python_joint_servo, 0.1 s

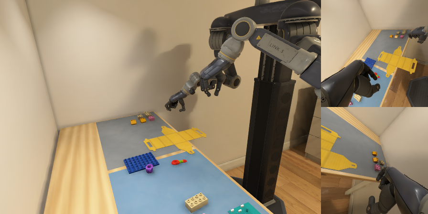R joints -21 -29 17 123 -21 -65 39, 330 -291 841, 1 -11 -99, 88 -47 7, 30, tips 16 16 107, 16 78 107, 6 43 74, -10 40 66, -22 39 59. L joints 56 67 -67 120 77 -90 25, 381 129 1066, -21 -6 -98, -81 57 14, 3, tips 15 -34 125, 16 -60 125, 6 -44 74, -10 -40 66, -22 -39 59. Torso joints 628. Base. Camera 824 700 1263, -35 -88 -33, -92 39 -5
right.servo_j([-0.374, -0.500, 0.293, 2.144, -0.370, -1.142, 0.680])
right.gripper.move(0.030)
right.move_thumb(0.016, 0.016, 0.107)
right.move_index(0.016, 0.078, 0.107)
right.move_middle(0.006, 0.043, 0.074)
right.move_ring(-0.010, 0.040, 0.066)
right.move_little(-0.022, 0.039, 0.059)
left.servo_j([0.976, 1.171, -1.167, 2.094, 1.336, -1.578, 0.429])
left.gripper.move(0.003)
left.move_thumb(0.015, -0.034, 0.125)
left.move_index(0.016, -0.060, 0.125)
left.move_middle(0.006, -0.044, 0.074)
left.move_ring(-0.010, -0.040, 0.066)
left.move_little(-0.022, -0.039, 0.059)
torso.move(0.628)
base.move(0.000, 0.000, 0.000)

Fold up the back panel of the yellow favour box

right.servo_j([-0.374, -0.501, 0.295, 2.144, -0.369, -1.141, 0.679])
right.move_thumb(0.016, 0.015, 0.107)
right.move_index(0.016, 0.079, 0.107)
right.move_little(-0.021, 0.039, 0.059)
left.servo_j([0.973, 1.172, -1.166, 2.096, 1.336, -1.579, 0.434])
left.move_index(0.015, -0.060, 0.125)
left.move_ring(-0.010, -0.040, 0.065)
left.move_little(-0.021, -0.039, 0.059)
base.move(0.001, 0.001, 0.001)
